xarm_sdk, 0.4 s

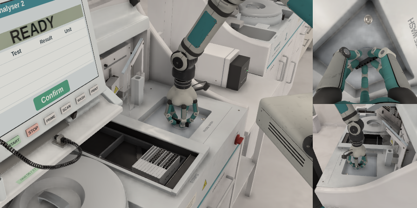R 535 279 22, 5 -4 -100, -71 70 -6, 34, tips 0 -25 147, 24 -8 147, 15 20 147, -15 20 147, -23 -8 147. Camera -553 695 792, 82 -24 -52, -26 -96 4
arm.set_servo_cartesian([535.3, 278.6, 21.9, -176.4, 0.4, -134.8])
arm.set_gripper_position(181)
arm.move_thumb(0.0, -25.0, 147.0)
arm.move_index(23.7, -7.7, 146.6)
arm.move_middle(14.9, 19.8, 146.9)
arm.move_ring(-14.7, 19.9, 146.8)
arm.move_little(-23.4, -8.0, 147.1)

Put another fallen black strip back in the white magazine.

arm.set_servo_cartesian([536.3, 279.5, 38.8, -176.4, 0.4, -137.3])
arm.move_thumb(0.0, -24.7, 146.9)
arm.move_index(23.7, -7.3, 146.6)
arm.move_middle(14.5, 19.4, 146.9)
arm.move_ring(-14.2, 19.4, 146.8)
arm.move_little(-23.5, -8.1, 147.1)
